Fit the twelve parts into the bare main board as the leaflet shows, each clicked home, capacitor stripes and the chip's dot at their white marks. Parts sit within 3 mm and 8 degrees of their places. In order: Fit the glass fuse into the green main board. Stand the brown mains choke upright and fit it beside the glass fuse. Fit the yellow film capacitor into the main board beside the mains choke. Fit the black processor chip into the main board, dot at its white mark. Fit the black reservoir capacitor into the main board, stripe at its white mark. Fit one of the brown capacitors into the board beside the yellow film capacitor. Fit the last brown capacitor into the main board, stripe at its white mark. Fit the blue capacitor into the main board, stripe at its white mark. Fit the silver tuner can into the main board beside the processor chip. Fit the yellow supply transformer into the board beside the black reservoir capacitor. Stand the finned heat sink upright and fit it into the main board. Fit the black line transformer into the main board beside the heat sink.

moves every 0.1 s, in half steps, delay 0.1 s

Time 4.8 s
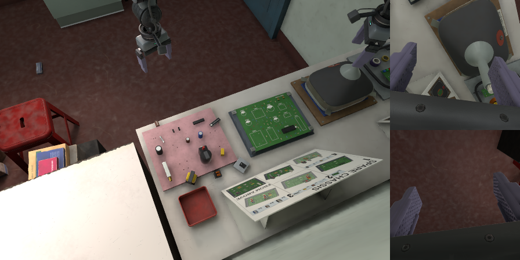C564 R466689405500600497420498440094e468548433 L633666391499600500528501596094e678551433

hold
R515508500499498498500
R540522498498496493500
R577540500497494489500
R612554499494494484500
R639558501491494479500
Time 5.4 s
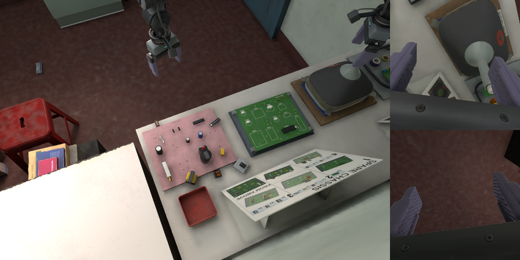C564 R478695405506600495422502437094e467553433 L633666391499600500528501596094e678551433

R655552501487494478500
R660542500487496478500
R656532499488498476500
R649518499488502476500
R646508498487504478500
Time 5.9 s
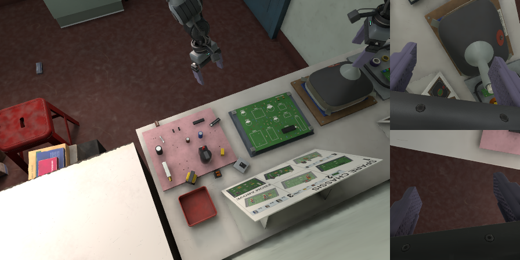C564 R521707405528595485426511434094e466575435 L633666391499600500528501596094e678551433

R638496494487506480500
R630486494487508480500
R619478491489512480500
R611472489490514483500
R599466486490516483500
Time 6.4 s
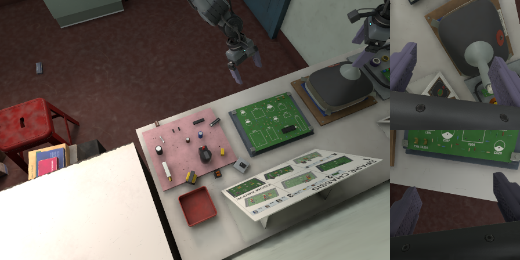C564 R557704403543586472423518438094e469594438 L633666391499600500528501596094e678551433

R588462481490518485500
R574456479492520485500
R565454476494522486500
R550454476495524488500
R540454476497526489500
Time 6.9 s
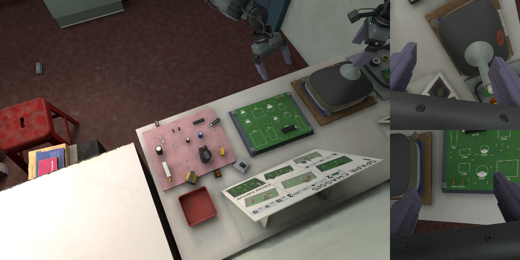C564 R579693397547576456416525452094e475607440 L633666391499600500528501596094e678551433

R526454474496526491500
R515456475498528491500
R504460478502528492500
R493462479504530495500
R482464481504530495500
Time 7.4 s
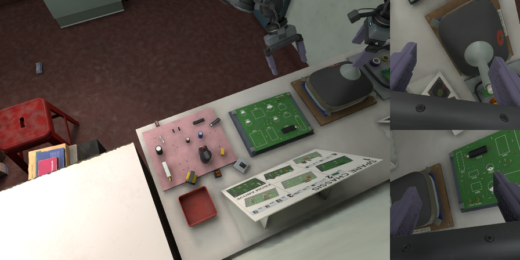C564 R584681391540573444408532476094e478612441 L633666391499600500528501596094e678551433

R475470487505530495500
R465476491509532496500
R460480495511532497500
R454484502511530499500
R452490508513528499500
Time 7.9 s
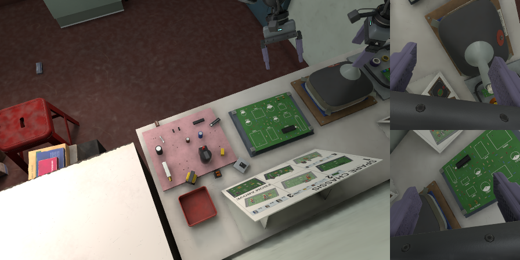C564 R575673388525576440407536507094e476610442 L633666391499600500528501596094e678551433

R460494510513522497500
R471496509509516498500
R483500508504510499500
R495502505502504501500
hold
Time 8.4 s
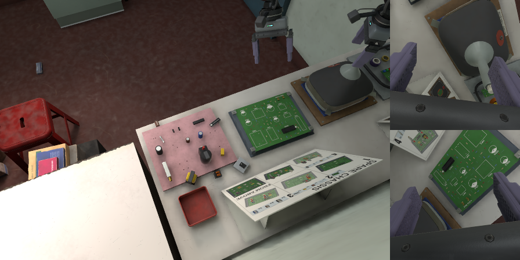C564 R567672391517580443410536524094e472604443 L633666391499600500528501596094e678551433

hold
hold
B500498500
B500494501
B501487502
B501480503
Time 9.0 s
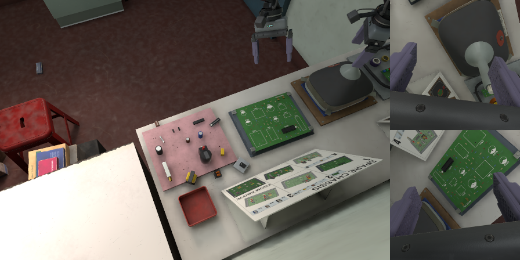C564 R566672390517580443410536524094e471604442 L633666391499600500528501596094e677551433

B501474504
B501468505
R498500499 B501462506
B502457507
B502452507
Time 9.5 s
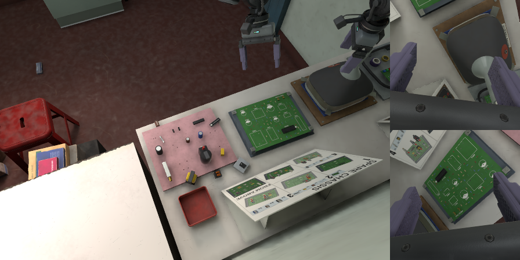C564 R554672383518580443410536523094e458604434 L620666385499600500526501597094e664551428

B502447508
B503443509
B503440509
B503437509
B503434510
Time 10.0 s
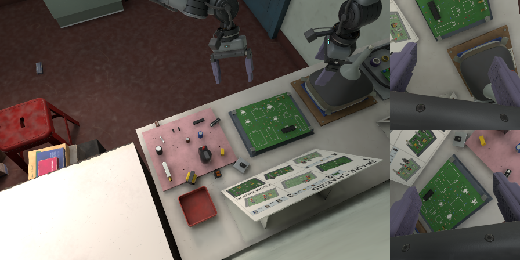C564 R530672369520580444409536520094e433604417 L597666373499600499523501597094e639551417

B503432511
B503430511
B503429510
B503429510
B503429511
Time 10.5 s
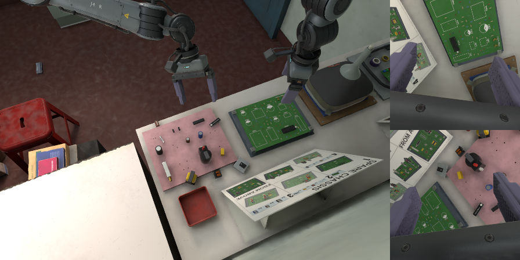C564 R500672351522580445408536516094e402604394 L567666358499600499519501598094e607551403

B504430511
B504432511
B503434510
B502436510
B502440509
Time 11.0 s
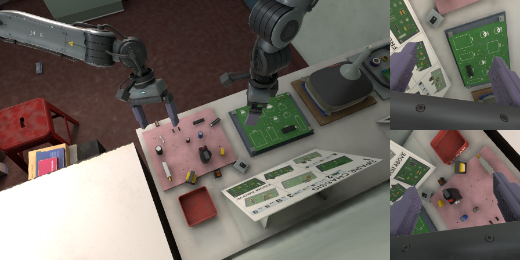C564 R472672330524580446408536512094e371604370 L538666340499600499515501599094e576551387

B503444508
B503447508
B502452508
B501457507
B501462505
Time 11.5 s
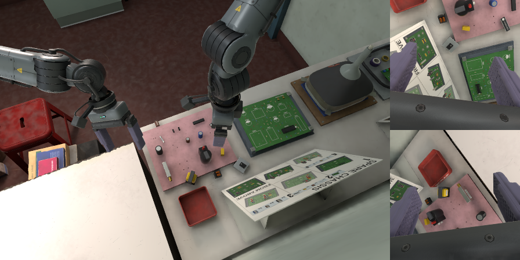C564 R449672313526580447407536509094e348604350 L515666325499600499511501599094e552551374

B502468505
B502474504
B501480503
B500487502
B500493501
